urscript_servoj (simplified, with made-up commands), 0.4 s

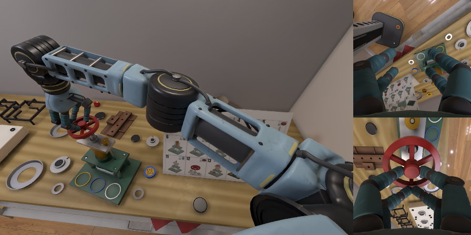R joints 93 -15 -77 33 -99 92 94, 573 83 297, 8 9 -99, -69 73 1, 20, tips 19 -18 130, 19 18 131, -19 6 126, -19 -7 126. L joints 116 70 -75 129 -56 113 87, 303 241 423, 0 0 -100, 94 33 0, 49, tips 19 33 131, 19 -33 131, -19 -33 131, -19 33 131. Torso joints 789. Base. Head -29 46. Camera 125 -37 665, 61 -33 -72, -48 -88 0
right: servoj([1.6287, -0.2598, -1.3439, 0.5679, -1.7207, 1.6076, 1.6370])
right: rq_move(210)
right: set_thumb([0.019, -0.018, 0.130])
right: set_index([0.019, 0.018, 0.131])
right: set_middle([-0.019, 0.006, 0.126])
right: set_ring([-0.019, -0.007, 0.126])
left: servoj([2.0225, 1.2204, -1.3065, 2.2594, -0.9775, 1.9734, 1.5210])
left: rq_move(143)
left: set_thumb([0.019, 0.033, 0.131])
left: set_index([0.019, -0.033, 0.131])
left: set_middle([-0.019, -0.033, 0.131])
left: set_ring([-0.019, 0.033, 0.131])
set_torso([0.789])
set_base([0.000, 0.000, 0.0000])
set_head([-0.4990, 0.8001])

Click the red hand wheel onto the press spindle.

right: servoj([1.5892, -0.1485, -1.3483, 0.7737, -1.7170, 1.6246, 1.7007])
right: rq_move(244)
right: set_thumb([0.019, -0.007, 0.126])
right: set_index([0.019, -0.002, 0.122])
right: set_middle([-0.019, 0.001, 0.124])
right: set_ring([-0.019, -0.003, 0.124])
left: servoj([2.0229, 1.2175, -1.3067, 2.2590, -0.9771, 1.9731, 1.5235])
left: rq_move(141)
set_head([-0.4966, 0.8001])
